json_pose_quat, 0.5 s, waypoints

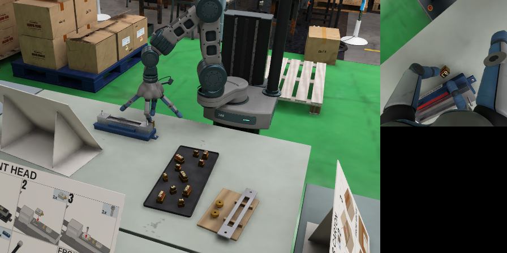R 309 -287 904, 0 0 -100, 99 14 0, 29, tips 0 -24 158, 124 0 138, 0 24 157, -124 0 138. Base. Camera 1657 306 1703, -83 -26 -50, -32 95 4
{"arm": {"position": [0.309, -0.287, 0.904], "rotation": [0.001, 0.655, 0.756, -0.002], "gripper": 0.029, "thumb": [0.000, -0.024, 0.158], "index": [0.124, 0.000, 0.138], "middle": [0.000, 0.024, 0.157], "ring": [-0.124, 0.000, 0.138]}, "base": [0.000, 0.000, 0.000]}

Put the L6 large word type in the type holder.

{"arm": {"position": [0.312, -0.284, 0.879], "rotation": [0.001, 0.661, 0.751, -0.002], "gripper": 0.000, "thumb": [0.000, -0.011, 0.152], "index": [0.117, 0.000, 0.144], "middle": [0.000, 0.006, 0.149], "ring": [-0.116, 0.000, 0.145]}}
